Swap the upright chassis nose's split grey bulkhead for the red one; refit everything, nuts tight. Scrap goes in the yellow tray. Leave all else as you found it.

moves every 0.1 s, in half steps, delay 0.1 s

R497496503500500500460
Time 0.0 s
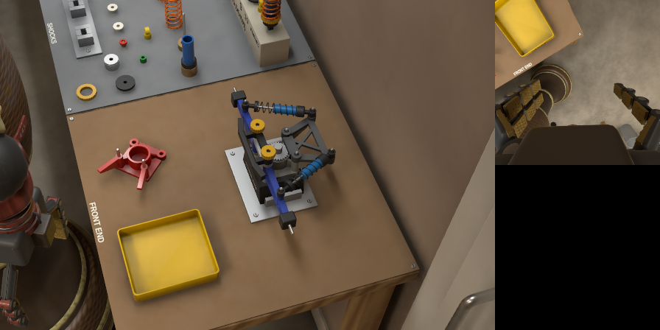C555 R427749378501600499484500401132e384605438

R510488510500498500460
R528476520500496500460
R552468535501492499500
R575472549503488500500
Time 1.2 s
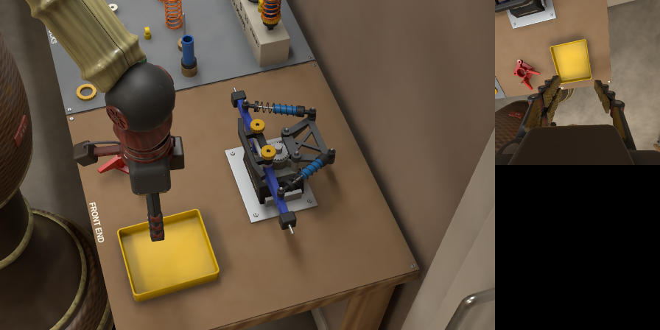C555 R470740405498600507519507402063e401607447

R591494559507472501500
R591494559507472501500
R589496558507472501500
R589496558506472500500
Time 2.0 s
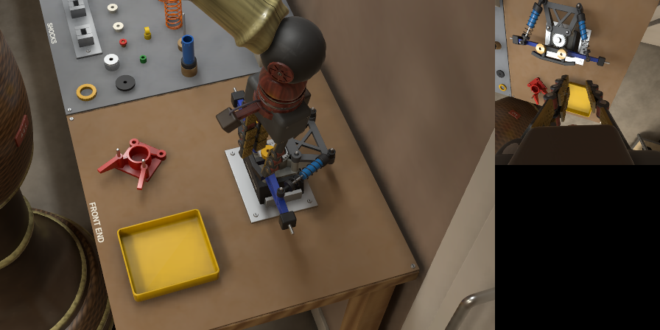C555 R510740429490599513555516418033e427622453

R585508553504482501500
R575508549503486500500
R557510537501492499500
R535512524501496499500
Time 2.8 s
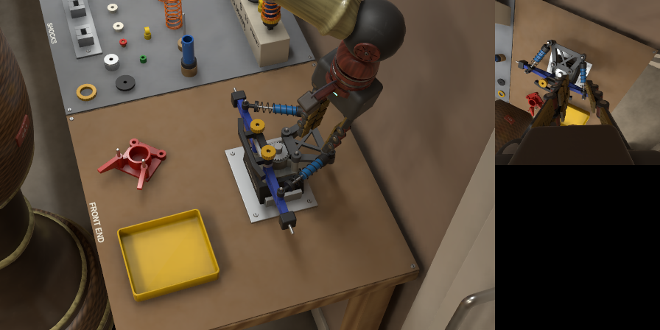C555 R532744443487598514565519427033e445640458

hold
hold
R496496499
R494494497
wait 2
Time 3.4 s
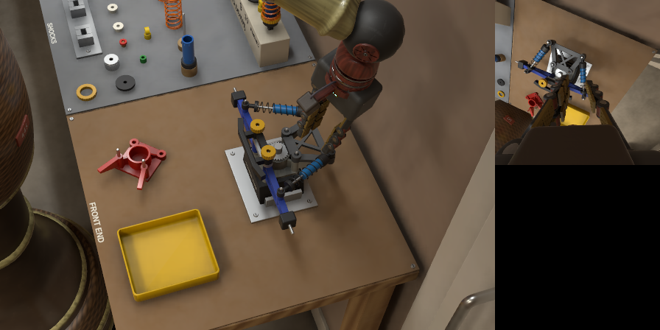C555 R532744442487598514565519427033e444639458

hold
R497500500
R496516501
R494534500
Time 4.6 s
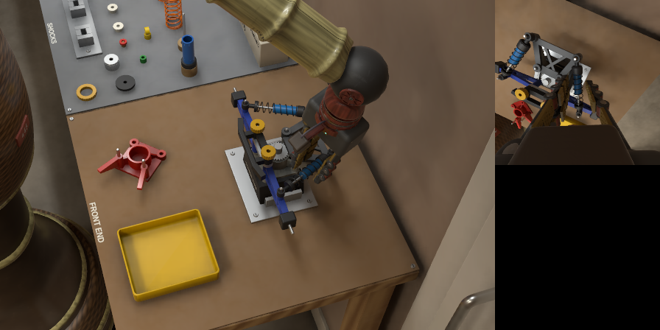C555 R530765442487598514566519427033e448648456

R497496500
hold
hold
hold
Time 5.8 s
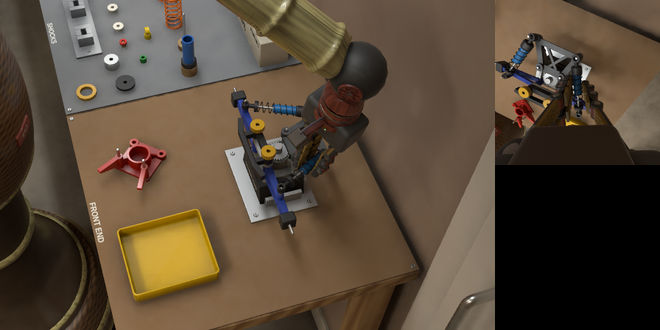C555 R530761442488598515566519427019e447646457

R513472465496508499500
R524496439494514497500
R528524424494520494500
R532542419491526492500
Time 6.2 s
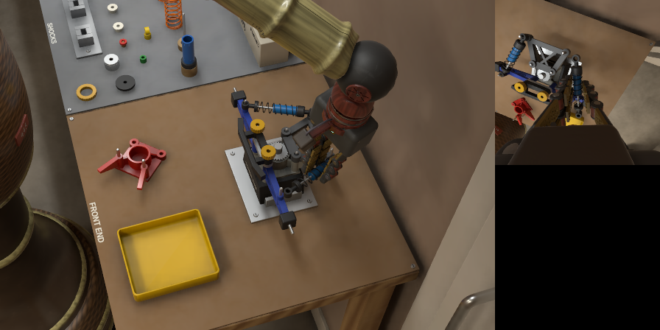C555 R534758433491599513561516422019e447647454

R528554424489530492500
R524564433487530493500
R518572448487528493500
R514578460487526493500
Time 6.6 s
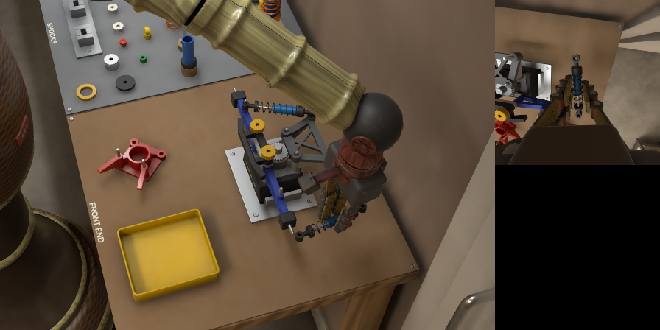C555 R540770417497600507544508410019e450659447

R510572473489520494500
R503560486493514496500
R501540496494508497500
R497524500
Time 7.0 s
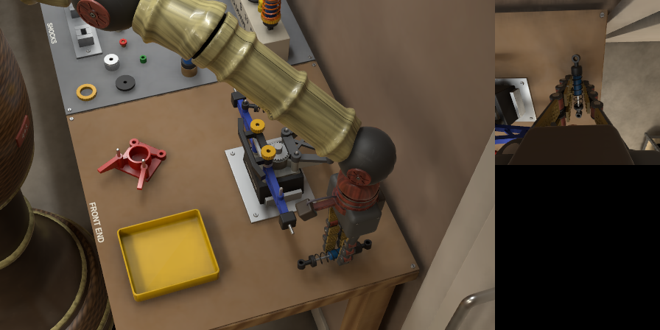C555 R543786411500600501531501405019e453670445

R497508503499502499500
hold
hold
hold
hold
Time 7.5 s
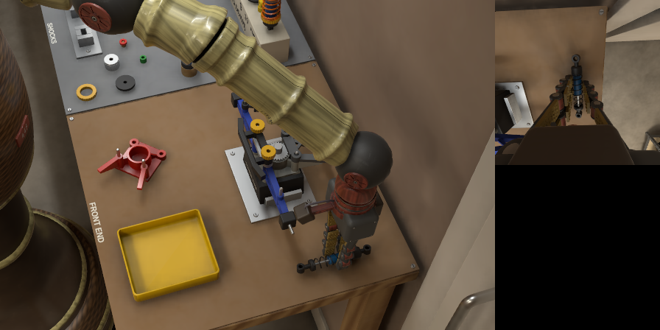C555 R543788411501600500530500405019e453672445

R497496503
R496494504
hold
hold
hold
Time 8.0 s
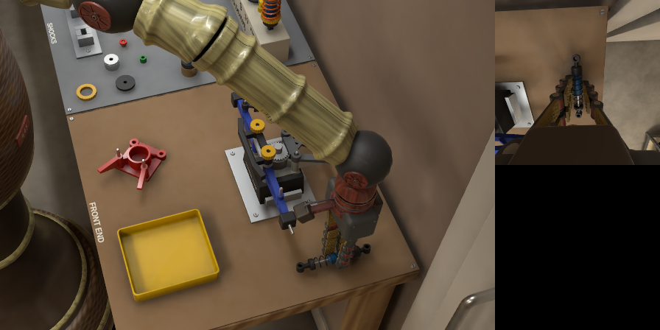C555 R543788412501600500530500405019e453671445

hold
R499498501
R496502501
R496504501
R496504501
R496504501
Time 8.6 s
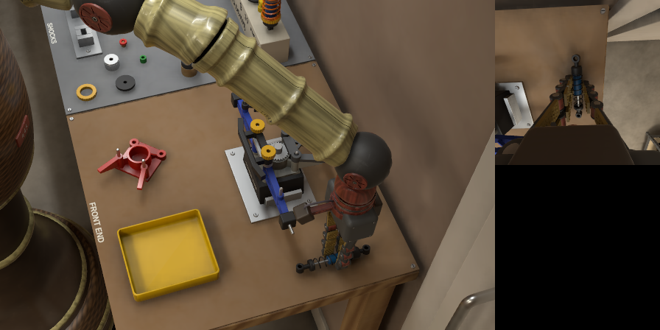C555 R543789412501600500530500405019e453672445

R497504503
R499502501
hold
hold
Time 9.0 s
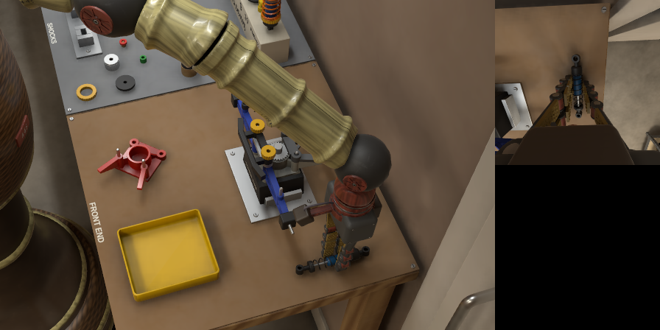C555 R543790412501600500530500405019e454673445

R496498501500500500514
R496496501
hold
hold
hold
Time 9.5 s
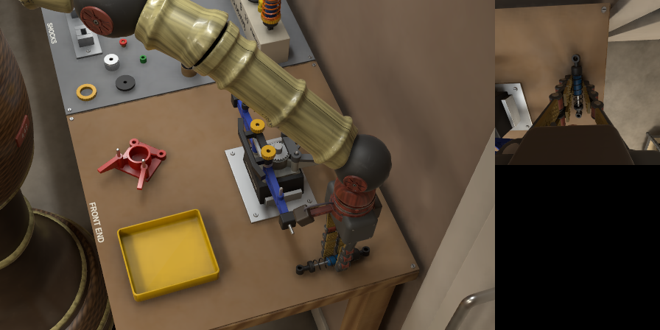C555 R543790412500600500530500405022e454673445

hold
hold
hold
R499470501
R496442504
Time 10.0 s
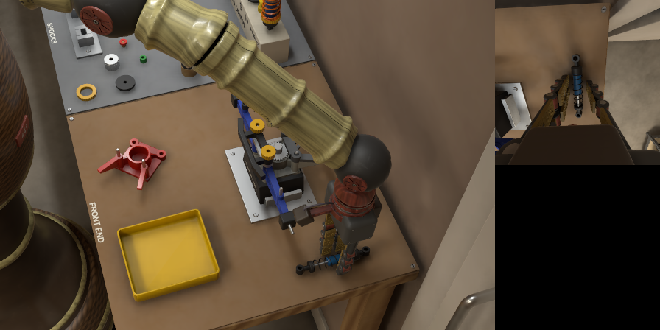C555 R543790412500600500530500405033e454673445

R492412520499504499500
R483406540496510499500
R479408561493514499500
R472424579493514499500
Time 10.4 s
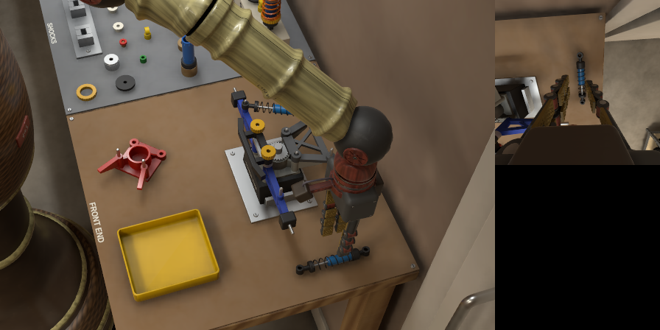C555 R541775415502600499527498404033e450659448

R468438589492516500500
R466446596492520500500
R465456598492522500500
R465460598492520500500
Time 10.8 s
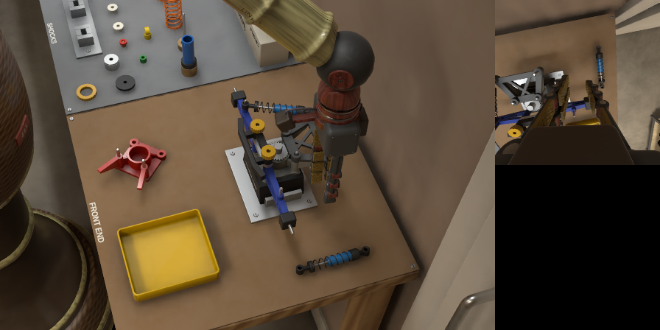C555 R535761434502600492514492401033e444640461

R461468599493520501500
R462472601493520501500
R461480602492518503500
R462486601493516501500
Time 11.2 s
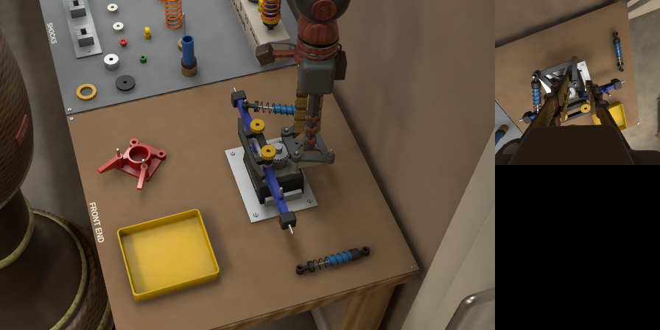C555 R527755455501599486499486401033e438630474

R465496592494514500500
R469506576496510501500
R479514550499506501500
R489520525501504501500
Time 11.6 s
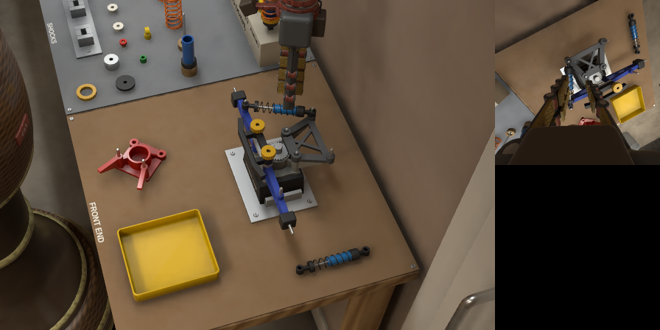C555 R520754475499598480489480403033e434626486

R493514507
hold
hold
hold
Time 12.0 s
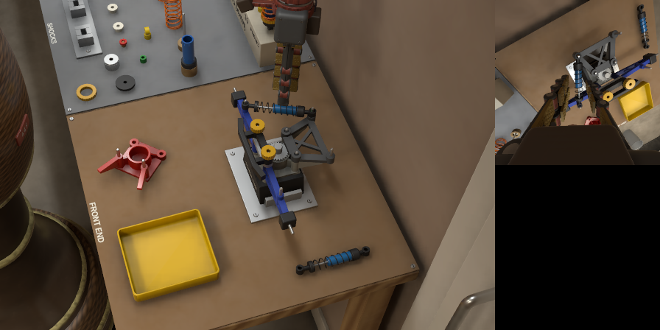C555 R519758479498598481487481403033e435627487

hold
R499496499
R500496497
R500496494
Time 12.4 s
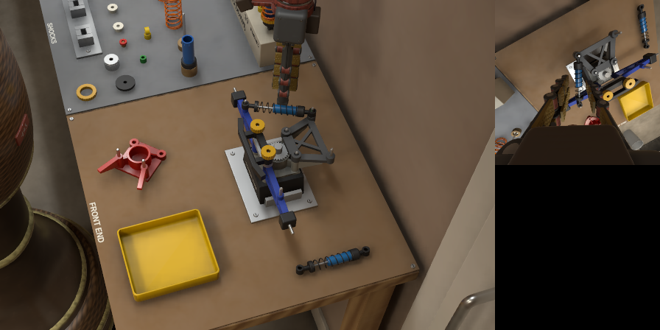C555 R519757479498598481488481403033e435627487

hold
hold
hold
R497514494
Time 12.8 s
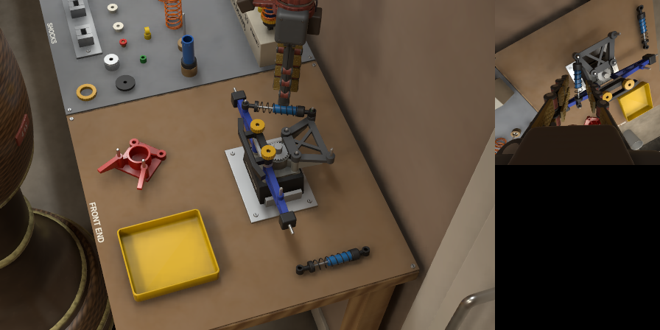C555 R519757478498598481488481403033e435627487

R497532489
R497538486500502500500
R499530490500502497481
R497516494
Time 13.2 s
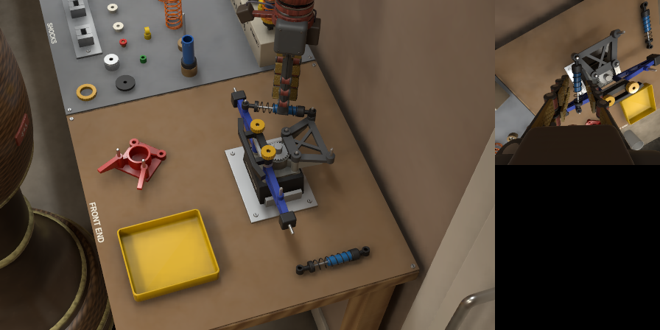C555 R519763477498598481487481403033e437631486

R496504499
hold
hold
hold
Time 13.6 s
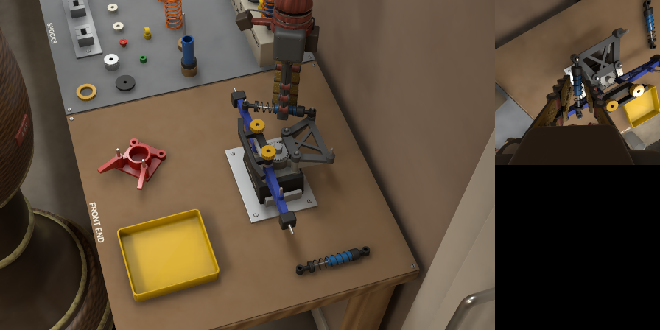C555 R519766477499598481486481403023e438632486

hold
hold
R497496497500500500492
hold
hold
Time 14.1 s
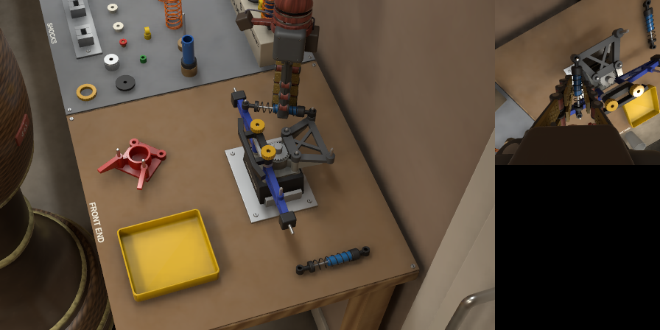C555 R519766476499598481487481403019e438632486

hold
R499478499
R499460499
R499450501500498500500
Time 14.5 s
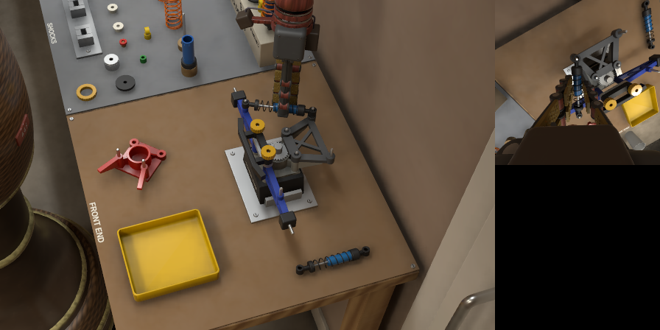C555 R520764476499598481487481403019e438631486

R496454510501498501500
R493472533503494500500
R493496558506488500500
R492524576508480500500
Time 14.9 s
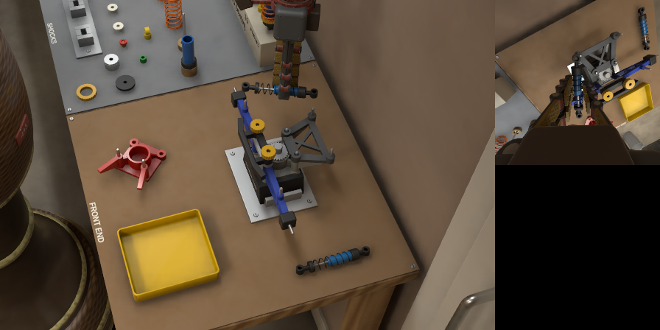C555 R519757481500598482490482402019e434626487

R493540583511474500500
R490554581514472500500
R490562572516470501500
R492572562516470501500
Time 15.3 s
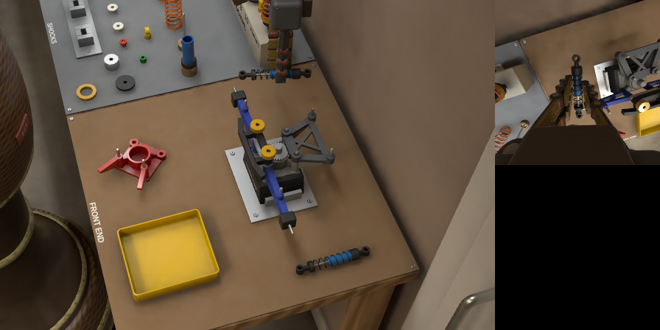C555 R518767499501599490509490401019e436630494

R492578551514472500500
R493572535511478500500
R494560520508486500500
R496542507506492500500
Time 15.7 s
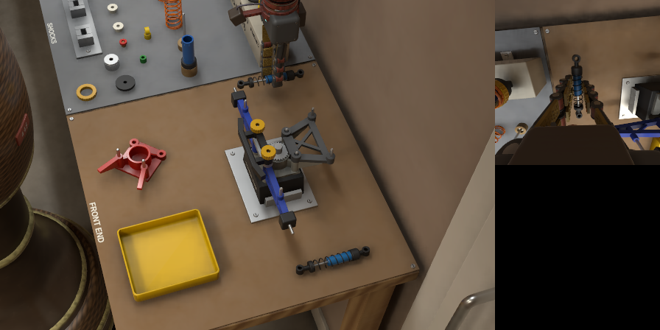C555 R517783509501600498527498404019e441639498

R497526500503496500500
R499510499
hold
hold
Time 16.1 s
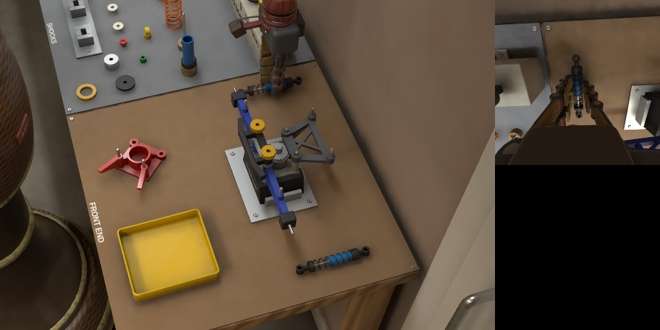C555 R517788510501600500529500404019e443643498

R496496499
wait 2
R499498499
R499502499501500499500
R496504499
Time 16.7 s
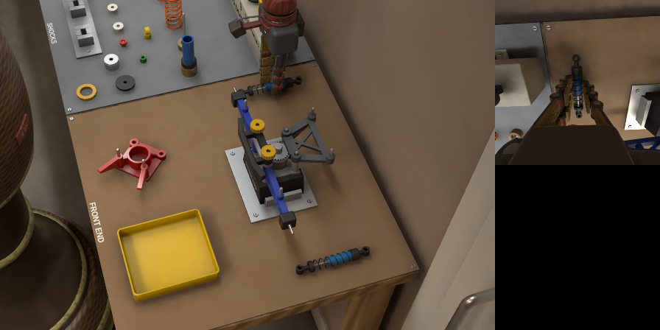C555 R517788510501600500529500404019e444643498

R496504499
R499504499
R499504499
R497502497
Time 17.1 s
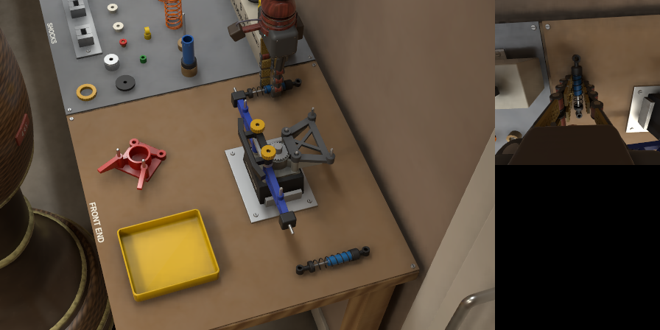C555 R517790510501600500529500404019e444644498

hold
hold
R499498499500500500514
R497496500
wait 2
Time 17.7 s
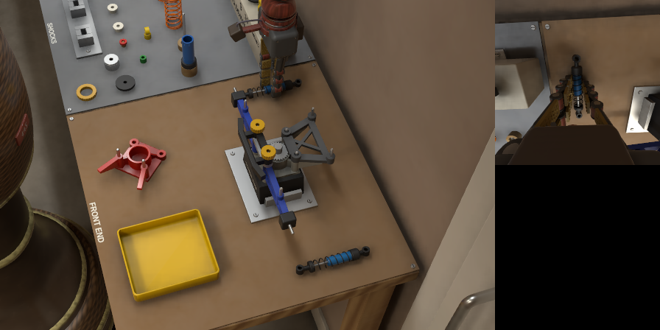C555 R517790510501600500529500404019e444645498

R497496497
hold
hold
hold
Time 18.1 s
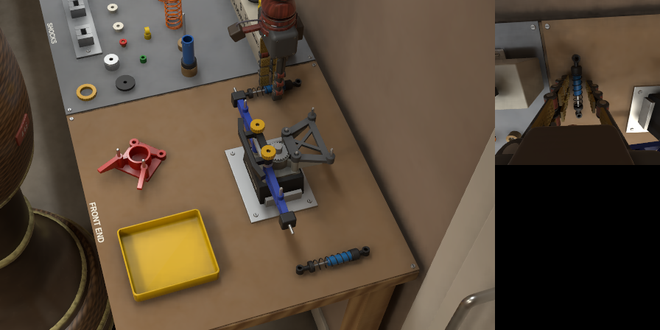C555 R517790510501600500529500404033e444645498

R497470500500500500504
R497442497500506500500
R496418487500532497500
R491416475500560500500
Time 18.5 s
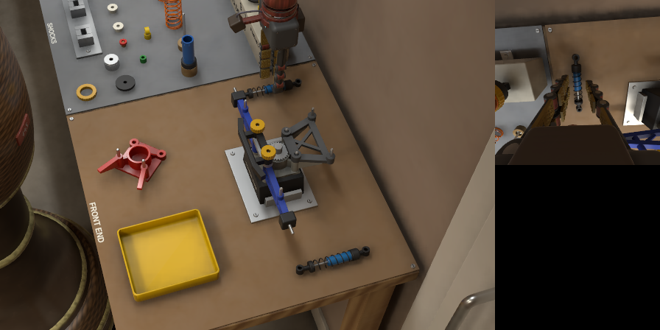C555 R517783509502600500525500403035e442641497

R491424463500576500500
R491440458501580501500
R490454456501582501500
R491460458500582500500
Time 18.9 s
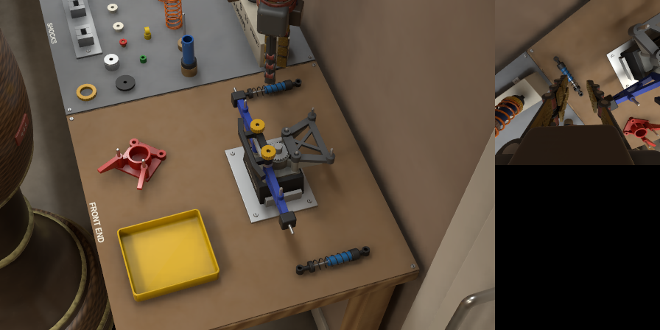C555 R515769502502600500470501405037e436630493

R489464458499580501500
R489466458500580500500
R490470456500580500500
R489472455500580500500
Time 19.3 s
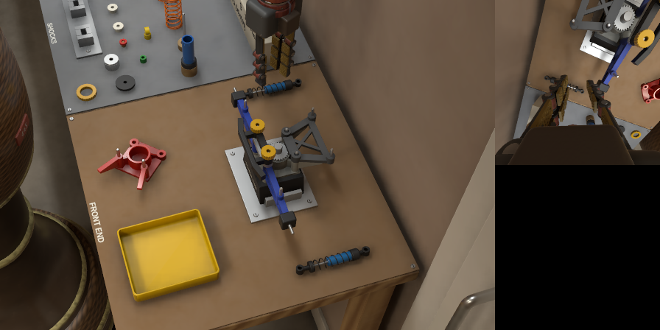C555 R513762493502600500421501438037e432625488

R489474455501580501500
R490474453500582500500
R491474452500582500500
R489476449500580500500
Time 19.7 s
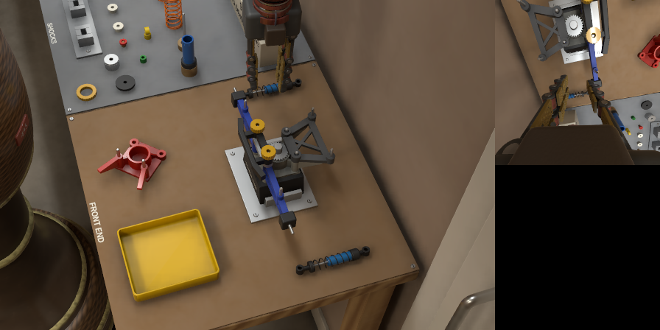C555 R512757483501600500400501494037e429622484

R486480446500580500500
R486480441500580500500
R484484434500578500500
R486488432500570500500
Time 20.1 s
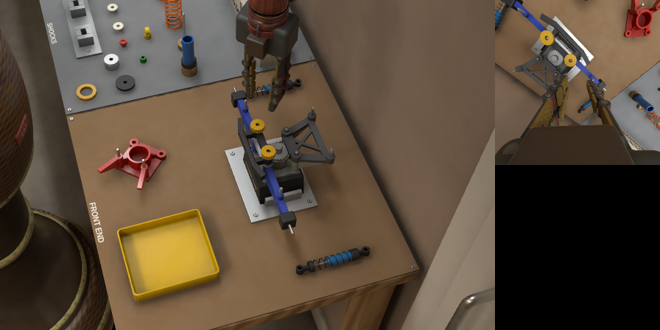C555 R509753471501600500414501551037e426619478

R487500445500552500500
R491508466500532500500
R493508484
hold
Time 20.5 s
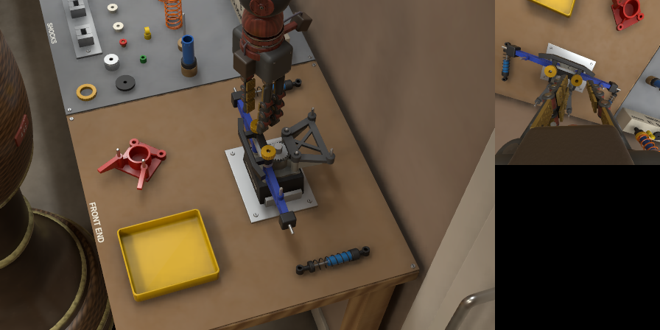C555 R507754461501600501436500577037e425619473

hold
hold
hold
R499498499500502500500
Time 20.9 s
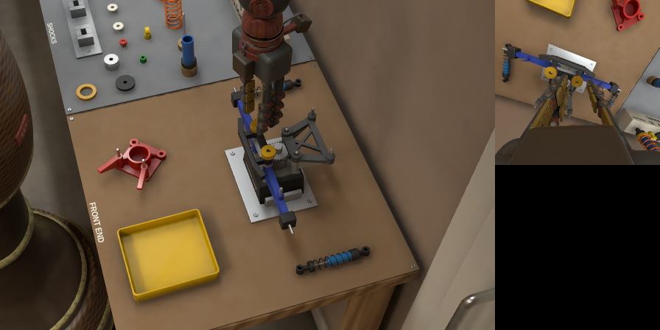C555 R507754461501600500436501576037e425619473

R499504499
R497514497
R494520497
R496520499
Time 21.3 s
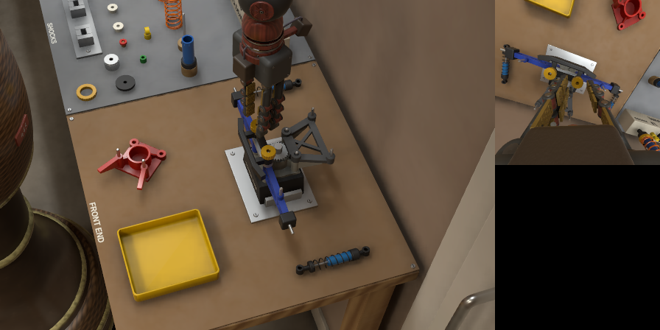C555 R507756461501600500436500577037e426620472

R496514499499500499478
hold
R499498499500500500500
R499496499
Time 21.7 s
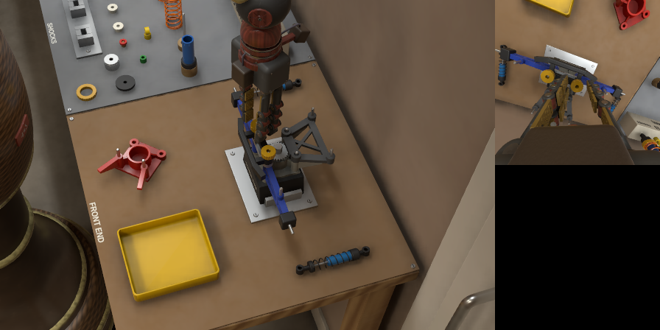C555 R507759461501600499436501577037e427621472

hold
hold
hold
hold
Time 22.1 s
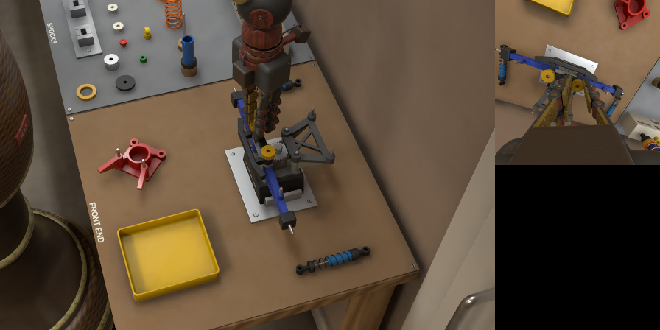C555 R507759461501600500436501577023e427621472

hold
R496496499500456500500
R496496499500414500490
R496496499500396500500
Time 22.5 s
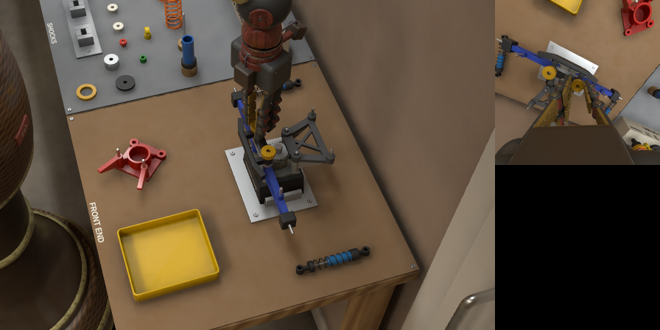C555 R507759461501600500422501562022e427621472

R496496499500394500500
R496496499500394500500
R496496499500394500500
R496496499499394501500
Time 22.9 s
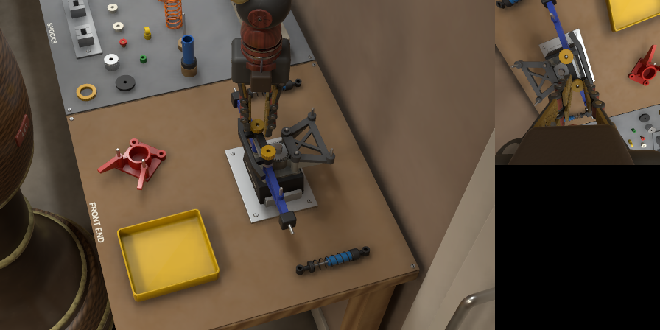C555 R507759461501600500401501490022e427621472

R496496499499394501500
R496496499500394503500
R496496499500394503500
R496496499499394501500
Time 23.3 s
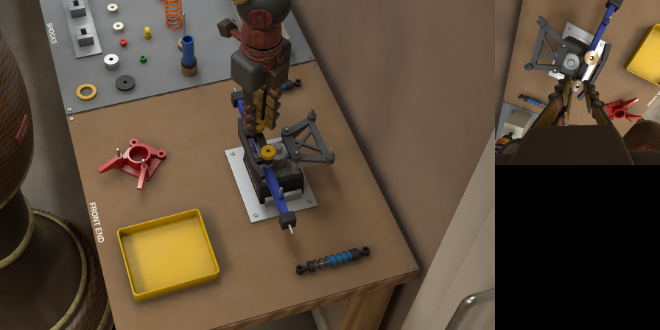C555 R507759461501600500436501423022e427621472

R496496499499394501500
R496496499499394501500
R496496499499396501500
R496496499499396501500
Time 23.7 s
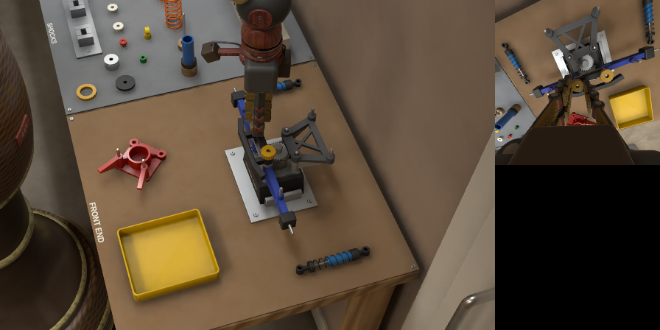C555 R507759461501600500508500400022e427621472

R496496499499394501500
R496496499499394501500
R496496499499394501500
R496496499500394500500
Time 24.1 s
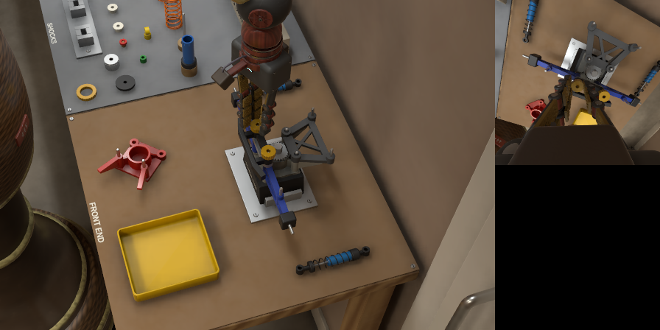C555 R507759461501600500575499434022e427621472

R496496499500394500500
R496496499500394500500
R496496499499394501500
R496496499499394501500
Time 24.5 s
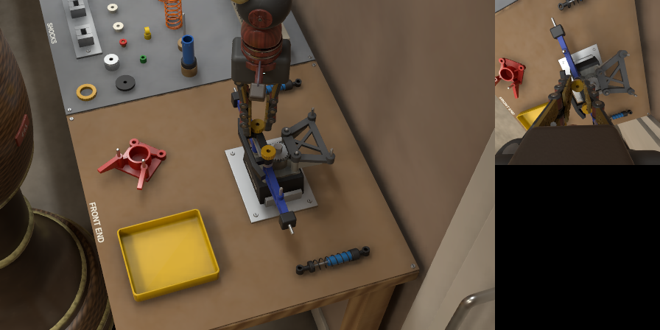C555 R507759461501600500600499506022e427621472

R496496499500394500500
R496496499500396500500
R497496497500402500510
R497496497500438500509
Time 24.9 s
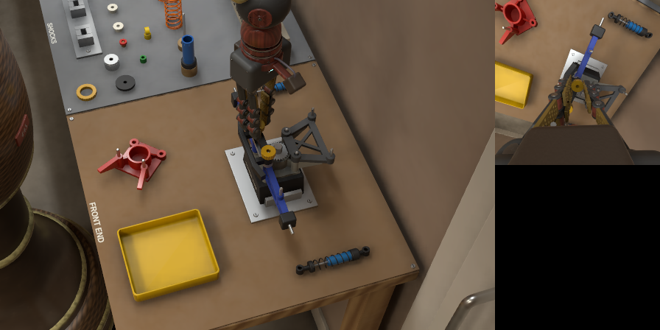C555 R507759461501600500567499574022e427621472

hold
hold
R499496499500510500500
R499496499500548500500
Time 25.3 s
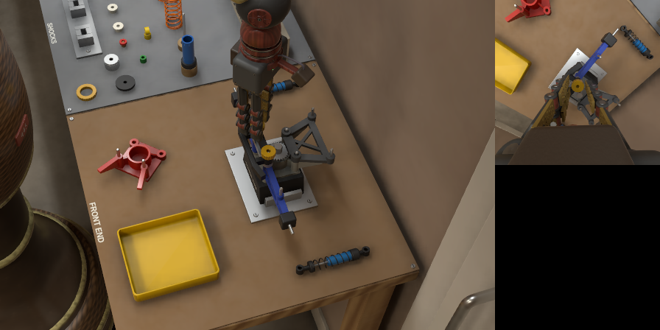C555 R507759461501600500554499584031e427621472

R497496500500588500500
R496496499500608500500
R497496497500612500500
R497496497500614500500
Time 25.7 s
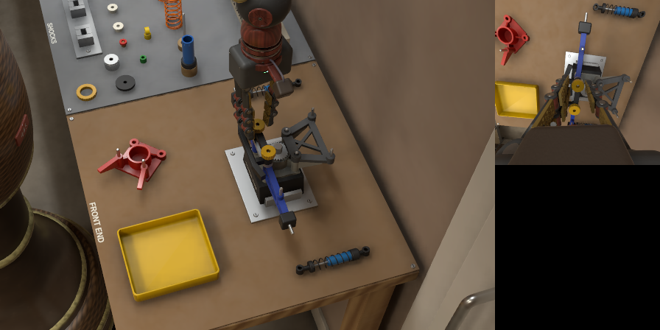C555 R507759461501600500593499536031e427621472

R499498499500614500500
R499498499500612500500
R497496500500612500500
R496496499500614500500
